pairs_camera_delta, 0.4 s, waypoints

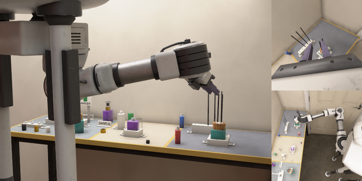R 303 3 1448, 67 54 52, 54 13 -83, 28. Base. Camera 422, 0 -99 -14

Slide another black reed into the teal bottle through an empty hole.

position x=-7 y=-4 z=+120 rotation rx=+0.4 ry=+6.8 rz=+0.0 | base forward=+0 left=+0 turn_left=+0.0
